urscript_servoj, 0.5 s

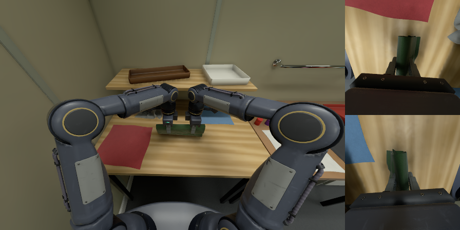R joints -13 28 13 87 -25 76 -56, 471 -109 71, 0 0 -100, -100 3 0, 30. L joints -24 36 11 80 -24 77 -51, 474 20 71, 0 0 -100, 100 -3 0, 30. Torso joints 309. Base. Head 0 42. Camera 56 0 549, 74 0 -67, 0 -100 0
servoj([-0.2191, 0.4877, 0.2220, 1.5196, -0.4359, 1.3220, -0.9740]) # right
rq_move(184) # right
servoj([-0.4186, 0.6328, 0.1833, 1.3894, -0.4111, 1.3513, -0.8836]) # left
rq_move(184) # left
set_torso([0.309])
set_base([0.000, 0.000, 0.0000])
set_head([-0.0012, 0.7347])

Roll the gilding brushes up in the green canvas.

servoj([-0.2294, 0.4755, 0.2276, 1.4832, -0.4277, 1.3721, -0.9804]) # right
rq_move(193) # right
servoj([-0.4275, 0.6207, 0.1881, 1.3529, -0.4051, 1.4008, -0.8904]) # left
rq_move(193) # left
set_head([-0.0012, 0.7361])
